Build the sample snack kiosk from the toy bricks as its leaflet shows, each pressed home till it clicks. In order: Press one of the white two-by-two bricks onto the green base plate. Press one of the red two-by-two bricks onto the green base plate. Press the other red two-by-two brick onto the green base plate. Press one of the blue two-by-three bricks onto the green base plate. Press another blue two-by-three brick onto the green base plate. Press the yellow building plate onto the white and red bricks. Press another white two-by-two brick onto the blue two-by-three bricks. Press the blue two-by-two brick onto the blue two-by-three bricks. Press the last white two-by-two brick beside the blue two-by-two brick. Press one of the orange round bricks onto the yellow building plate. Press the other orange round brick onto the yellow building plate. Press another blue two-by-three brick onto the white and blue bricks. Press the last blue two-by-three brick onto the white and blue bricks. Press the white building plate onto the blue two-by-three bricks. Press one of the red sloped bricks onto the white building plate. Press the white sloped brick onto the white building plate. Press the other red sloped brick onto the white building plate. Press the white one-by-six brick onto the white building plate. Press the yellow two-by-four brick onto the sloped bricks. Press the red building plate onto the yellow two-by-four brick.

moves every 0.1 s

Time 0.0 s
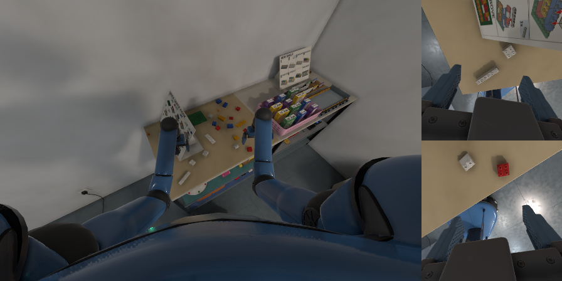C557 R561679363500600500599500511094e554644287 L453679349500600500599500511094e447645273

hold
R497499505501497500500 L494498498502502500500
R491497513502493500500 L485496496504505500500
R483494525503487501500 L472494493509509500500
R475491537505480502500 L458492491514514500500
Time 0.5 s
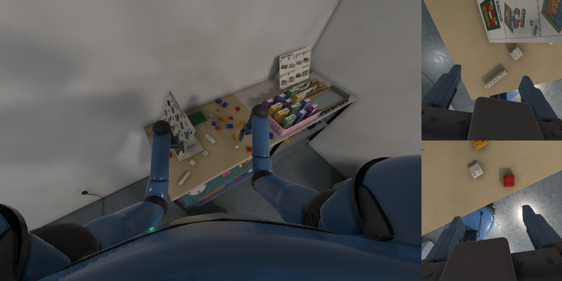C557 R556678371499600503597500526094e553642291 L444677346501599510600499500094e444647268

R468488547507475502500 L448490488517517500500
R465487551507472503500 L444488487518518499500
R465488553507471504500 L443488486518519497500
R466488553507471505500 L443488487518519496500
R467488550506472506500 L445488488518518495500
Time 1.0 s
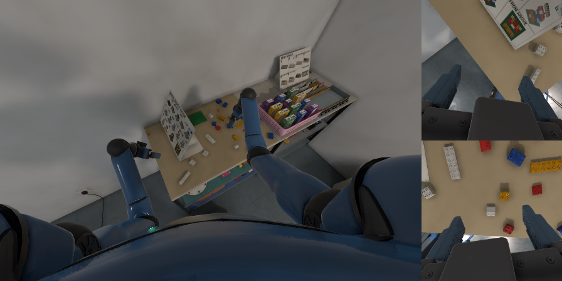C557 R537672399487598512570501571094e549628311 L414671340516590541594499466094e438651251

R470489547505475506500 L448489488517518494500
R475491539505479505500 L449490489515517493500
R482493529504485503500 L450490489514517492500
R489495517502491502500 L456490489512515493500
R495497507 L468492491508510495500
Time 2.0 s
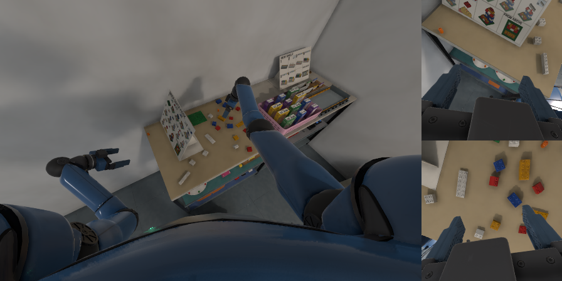C557 R527668415477597512546500589094e545606329 L385665333545571555577500436094e419647256

R497499500500501501460 L499501497498499501500
R493498499501504501500 L498503488495496503500
R488497498502509502500 L497507476491492506500
R483497498502513504500 L496512464486488510500
R480496498503516505500 L496516454482484511500
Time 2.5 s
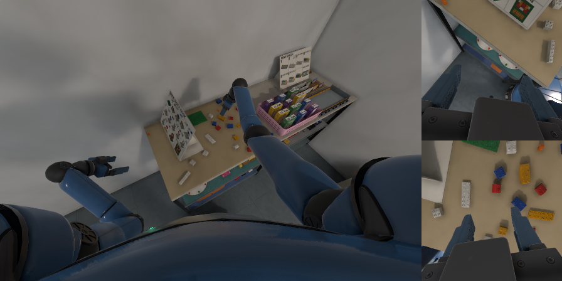C557 R521667415475595518559500580054e544611325 L383669321529584547585500448094e425649251

R479496498504518505500 L495520447480480511500
R478497498505518505500 L494523445479478509500
R477496499505517504500 L495526444479477507500
R476497499505517504500 L495529444479476505500
R477496499505517504500 L496532443479474503500
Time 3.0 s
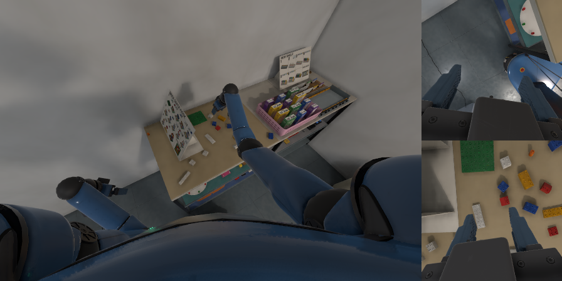C557 R508665414476591535583500556054e538621317 L380683291502598517599500489094e440652240

R480497499504515503500 L497533443480474501500
R485497499503511502500 L499534444481474499500
R491499499503507501500 L500536446483474498500
R496499500 L501537447485474497500
L503537449488475496500
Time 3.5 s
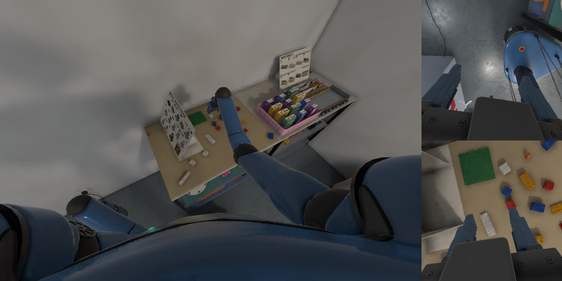C557 R503664414480588543590500543054e535625313 L380702261505599487593500537094e449652236

L504539450490474496500
L505541452492474496500
L506542455494474496500
L506545459496474498500
L506548464498473499500
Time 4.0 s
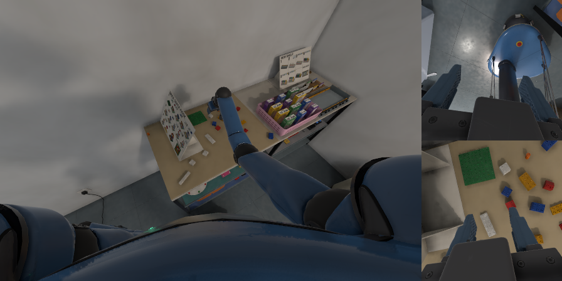C557 R503664414480588543590500543054e535625313 L383725237520596483564500577094e449652237

L507551472500473501500
L506553483502474504500
L503554495503476507500
L501555506503479510500
L499554516503481512500
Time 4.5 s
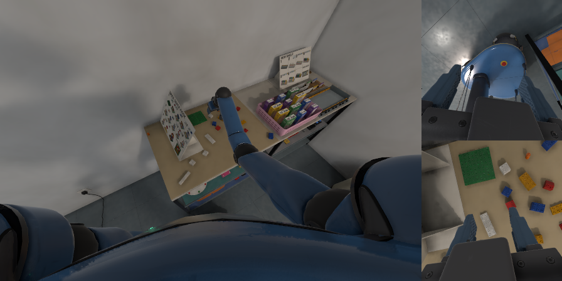C557 R503664414480588543590500543054e535625313 L385755233515599496524500597094e443652238

L498551522502484512500
L497542522502487511500
L497529518502491508500
L498517512501495505500
L499507506
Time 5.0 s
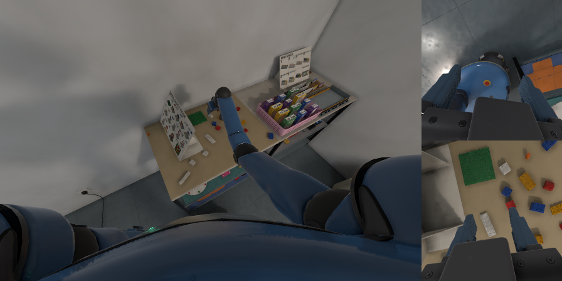C557 R503664414480588543590500543054e535625313 L384772241501600499507501600094e435651238

hold
hold
hold
B502496503
B505487509
L501500500 B509477515
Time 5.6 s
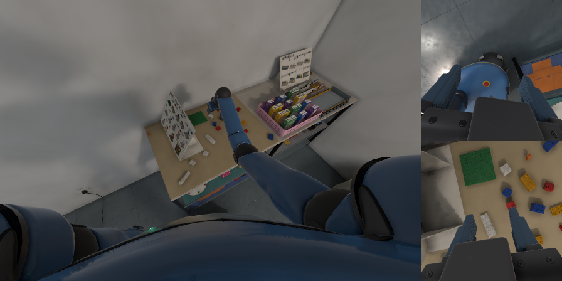C557 R503664415480588543590499543054e536625314 L385772242501600500507500600094e436652239

L503499501500500501500 B513468521
B517460527
B520453532
B523448535
B525444539
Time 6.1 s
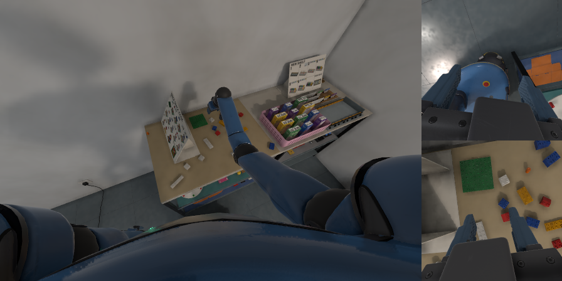C557 R503664414480588543590500543054e534625313 L384772242500600500507500600094e435652239

B527441541
B527439542
L500499500 B527439542
B526441541
B524445538
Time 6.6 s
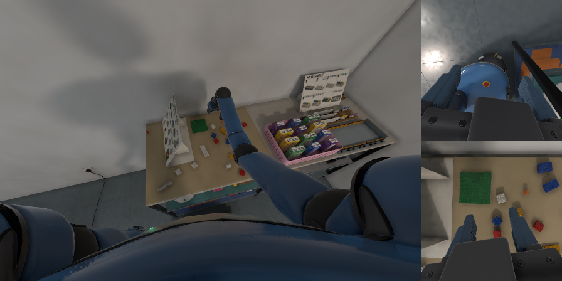C557 R502664414480588543590500543054e534625313 L384772241500600500507500600094e434651238

B522449535
R497499499500500500500 B519456530
R497499499 B516463525
B512472520
B508480514
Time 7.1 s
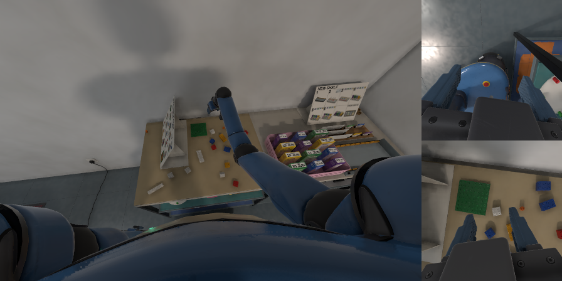C557 R502664414479588542590500543054e534625312 L383772241500600500507500600094e434651238

B503490507
hold
hold
hold
hold
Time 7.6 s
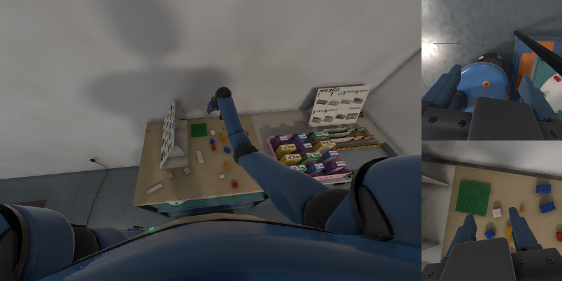C557 R503664414480588543590500543054e535625313 L384772242500600500507500600094e436652239

hold
hold
hold
hold
hold
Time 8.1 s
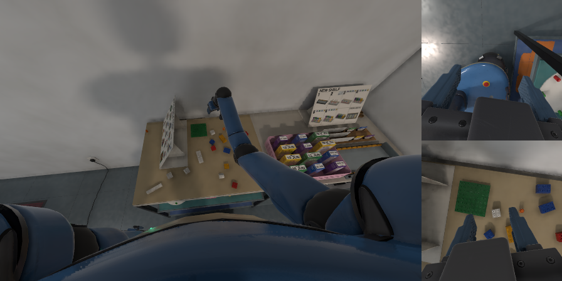C557 R503664414479588543590500543054e534625312 L384772241500600500507500600094e434651238

hold
R500503500e500503500 L500503500e500503500
R501508500e500508500 L500508500e500508500
R501514500e500514500 L501513500e501514500
R500518500e500518500 L501518500e500518500
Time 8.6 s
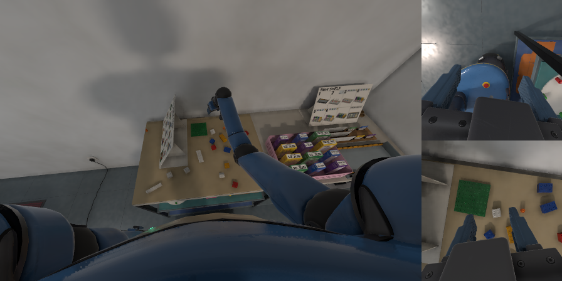C557 R503664414480588543590500543054e535625313 L384772241500600500507500600094e435651238

R500522500e500520500 L500522500e496520500
R500524500e500521500 L499525500e493519500
R500524500e500521500 L499524500e494520500
R500521500e500521500 L499521500e499520500
R500520500e500521500 L500520500e501521500
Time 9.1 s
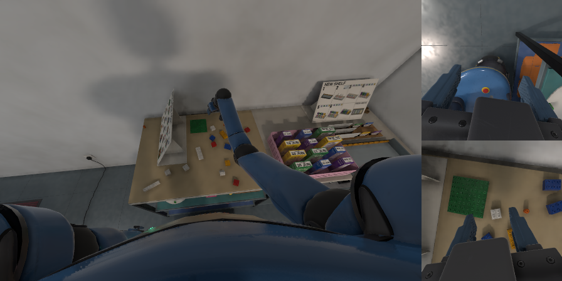C557 R503666414480588543590500543054e535626313 L384774242500600500507500600094e432652239

R500520500e500521500 L501520500e501521500
R500520500e500521500 L501520500e500521500
R500519499e500520500 L500519500e501520500
R500520499e500520500 L500520500e500520500
R500519500e500520500 L500520500e501520500
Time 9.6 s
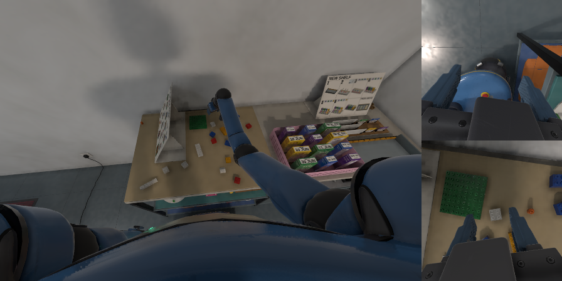C557 R503666414480588543590500543054e535625312 L384774242500600500507500600094e432651239

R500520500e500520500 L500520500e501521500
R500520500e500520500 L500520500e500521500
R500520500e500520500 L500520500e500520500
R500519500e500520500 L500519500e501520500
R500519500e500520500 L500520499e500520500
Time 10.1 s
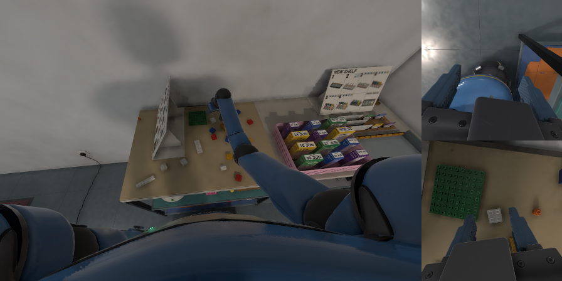C557 R503666414480588543590500543054e535625313 L384773242500600500507500600094e432651239

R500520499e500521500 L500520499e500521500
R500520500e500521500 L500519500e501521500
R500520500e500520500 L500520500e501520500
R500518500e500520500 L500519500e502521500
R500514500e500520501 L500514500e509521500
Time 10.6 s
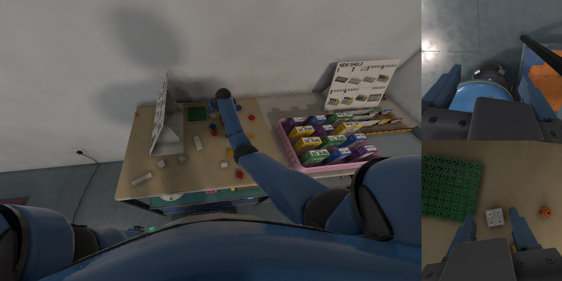C557 R503666414480588543590500543054e535626313 L384773241500600500507500600094e433652239

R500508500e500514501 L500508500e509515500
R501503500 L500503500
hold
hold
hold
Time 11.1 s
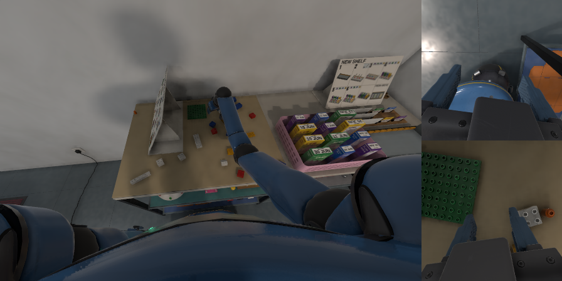C557 R503664414480588543590500543054e535625313 L384772242500600500507500600094e435652238

hold
R502498500500505500492
R505495501500512500500
R508491502500520500500
R510489503500527500500
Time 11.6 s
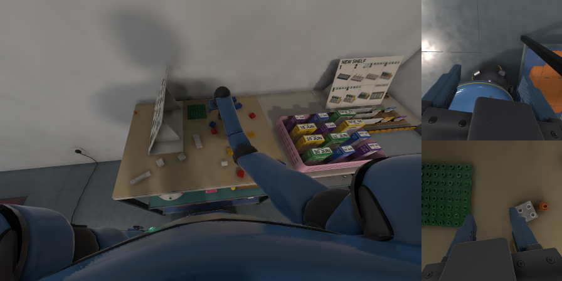C557 R505662415487588545596500527050e533625312 L384772241500600500507500600094e435652238

R512487504500531500500
R513487504500533500500
R513486504500534499500
R513486504500534499500
R513486504500534500500
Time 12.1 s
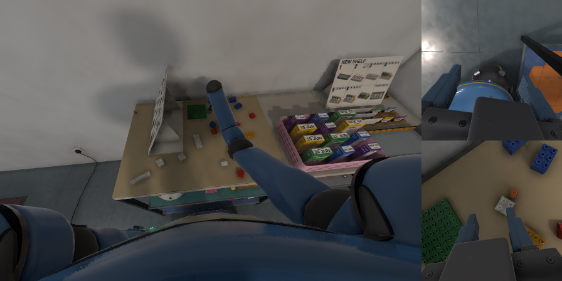C557 R512655417516588544594500466046e528618317 L384772241500600500507500600094e435652238

R512486504500534500500
R512487504500532500500
R511488503500530500500
R509490502500523500500
R506492501500515500500
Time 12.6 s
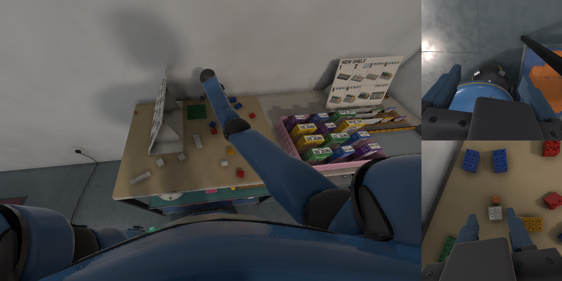C557 R518648419537588529561500421046e523601327 L384772241500600500507500600094e435652238

R504497500500507500500
R501499500
hold
hold
R500502500 L500502500e500502500
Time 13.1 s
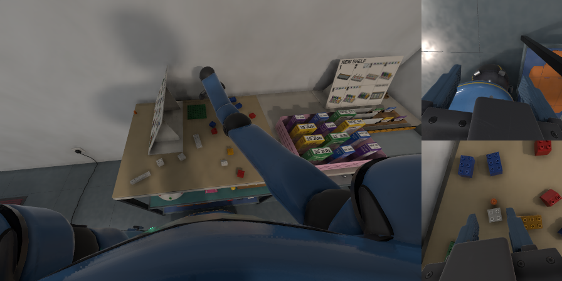C557 R519647419539588526556500417046e523597328 L384772241500600500507500600094e435652238

R500508500e500509500 L500509500e500509500
R500516500e500517500 L500517500e500517500
R500523500e500521500 L500523500e497521500
R500526500e500521500 L500525500e493520500
R500524500e500520500 L500523500e494519500
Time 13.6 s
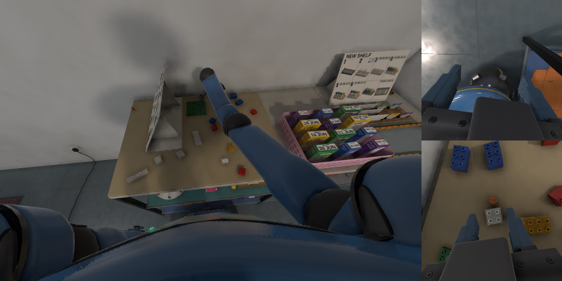C557 R519649419539588526556500417046e523596328 L384773241500600500507500600094e433650238

R500520500e500519500 L499520500e498519500
R500516500e500519500 L500517500e504521500
R500509500e500517500 L500510500e511519499
hold
hold
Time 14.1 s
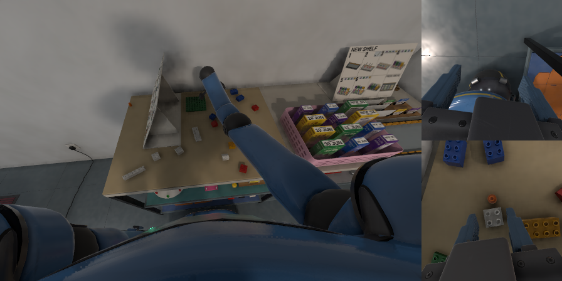C557 R519647419539588526556500417046e523597328 L384771241500600500507500600094e435652238

hold
R500501499
hold
R500504500
R500509500
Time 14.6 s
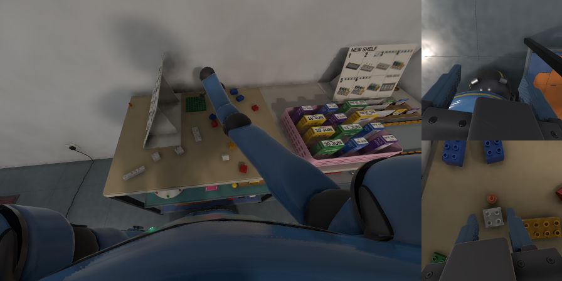C557 R519648419539588526556500417046e523597328 L384772242500600500507500600094e435652238

R500512499500500501500
R500512499
R500510500
hold
hold
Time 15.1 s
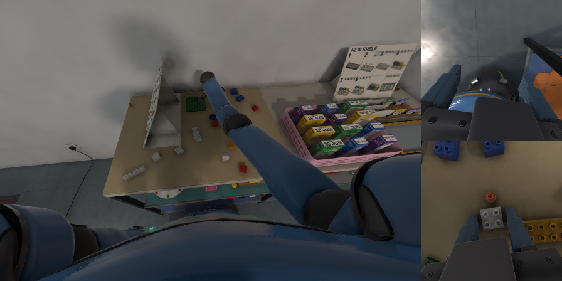C557 R519653419538588526556500417046e523598328 L384772242500600500507500600094e435651238

hold
hold
R500500500500500500473
hold
hold
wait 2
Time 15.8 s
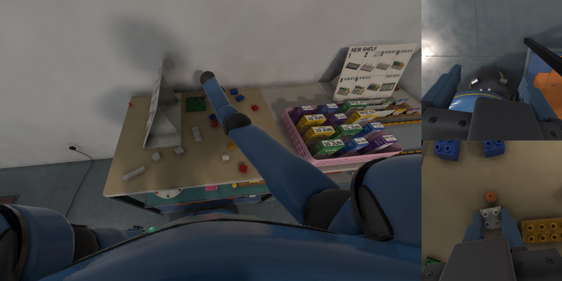C557 R518653419538588526556500417031e523597328 L384772242500600500507500600094e435652238

hold
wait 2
R500491500
R499482500500499500500
R496477500500494500500
R491477500500488500500
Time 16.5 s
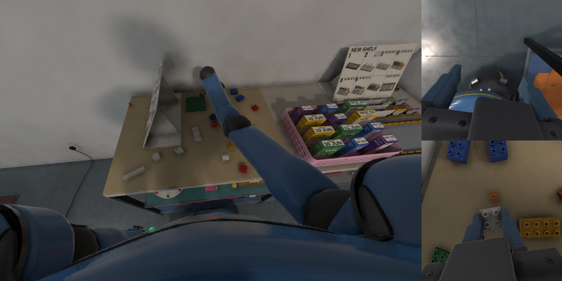C557 R517645419536589529562501421031e523599328 L384772242500600500507500600094e435651238

R480482501500481500500
R469488502500474500500
R463493502500471500500
R463496502500470500500
R464499503500469500500
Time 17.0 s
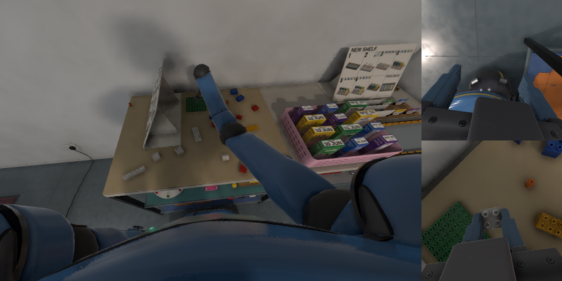C557 R500640420518589543592500461031e520605323 L384772242500600500507500600094e435652238

R465501503500469500500
R465504503500471500500
R468507502500474500500
R478510501500480501500
R489512500500487501500
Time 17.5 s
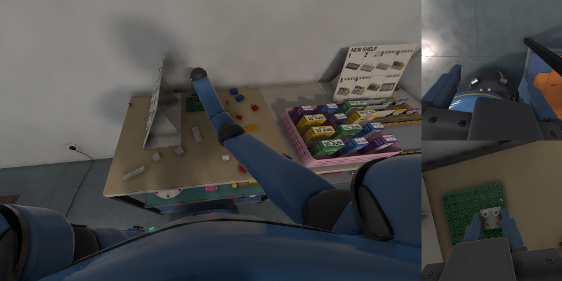C557 R485643422498589546600500505031e518605322 L384772242500600500507500600094e435652238

R497508500501494500500
hold
R500499500500500500500
hold
hold
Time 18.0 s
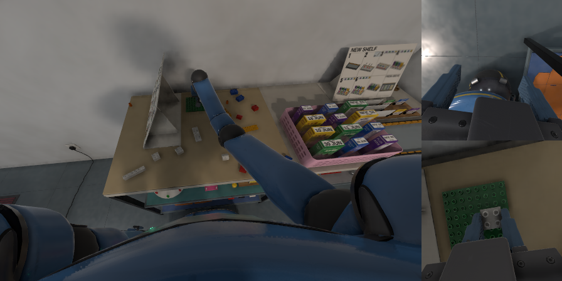C557 R484646422495588546599500510031e519606322 L384772242500600500507500600094e435652238

R500505500
R500509500
R500510500
R500508500
R500505499
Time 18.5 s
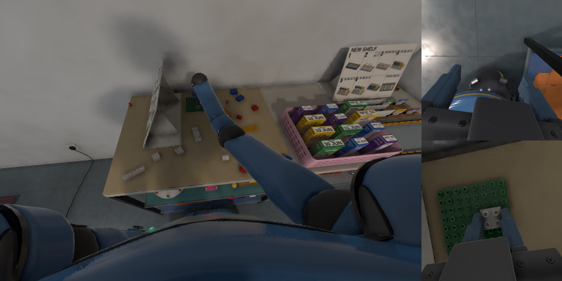C557 R484650422495588546599500510031e519606322 L384772242500600500507500600094e435651238

R500503499
R500502500
R500503500
R500504500
R500507500499500500500
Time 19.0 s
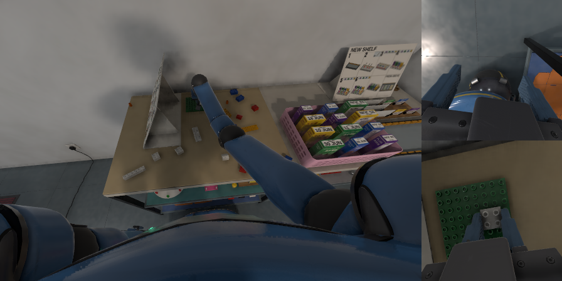C557 R483651422495588547599500510031e519607322 L384772242500600500507500600094e435652239

R500510500498500500500
R500512500
R500511500498500500500
hold
hold
R500498500499500500500
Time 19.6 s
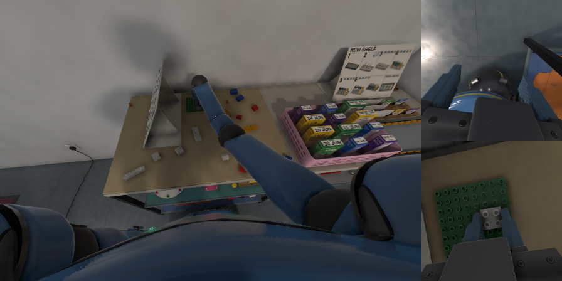C557 R483652423495588547599500510031e519606323 L384772242500600500507500600094e435652239

R500487499500500500500
R500479498
R499480493
R497484482
R495490472
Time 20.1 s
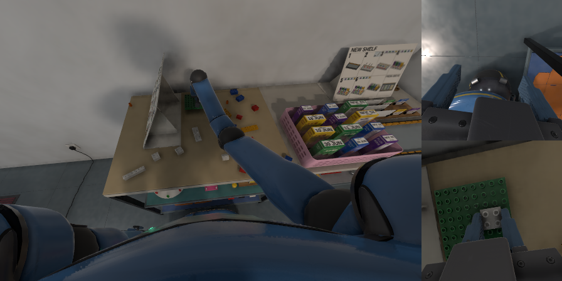C557 R483644420495588547599500510031e518609320 L384772242500600500507500600094e435651238

R494496466
R494501465
R495504471
R497505481
R499504491
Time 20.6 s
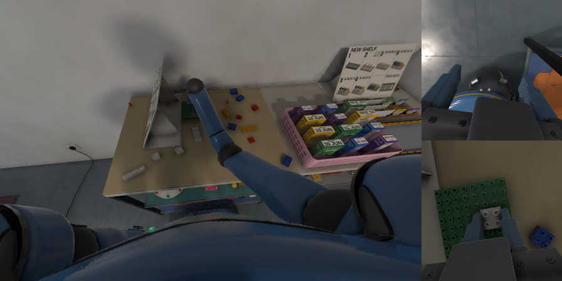C557 R480644402495588547599500510031e518621310 L384772242500600500507500600094e435652239

hold
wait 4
R500499500
hold
R500499500
hold
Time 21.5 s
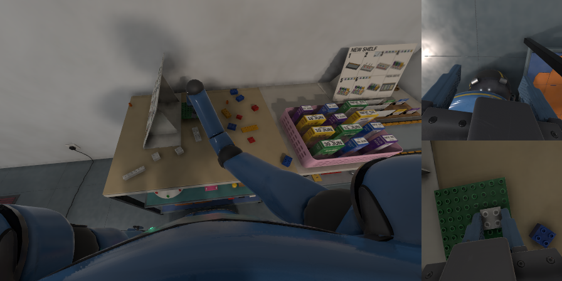C557 R480644402495588546599500510031e518622309 L384772242500600500507500600094e435651238

hold
hold
R500497500e500497500 L501497500e500497500
R500491500e500492500 L501492500e500492500
R500486499e500486500 L500486500e499486500
R500481499e500482500 L499481500e499481500
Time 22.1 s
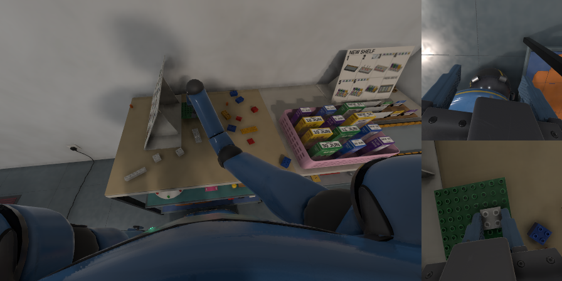C557 R480644402495588546599500510031e518622309 L384772241500600500507500600094e435652238

R500477499e500479501 L500477499e502480500
R500473500e500477502 L500473499e507480500
R500476500e500478501 L500476500e504480500
R501479500e500479501 L500480500e500480500
R501480500e500480500 L501480500e500480500
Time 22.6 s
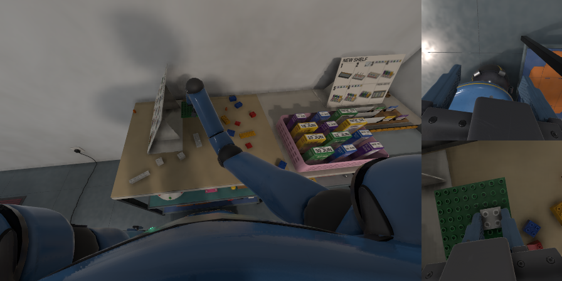C557 R480643402495588546599500510031e518621310 L384770241500600500507500600094e437652238

R500479500e500479500 L500479500e500479500
R500478499e500479500 L500479500e500479500
R500480499e500480500 L500480500e499480500
R500480500e500480500 L501480500e500480500
R500479500e500479500 L500479500e500480500
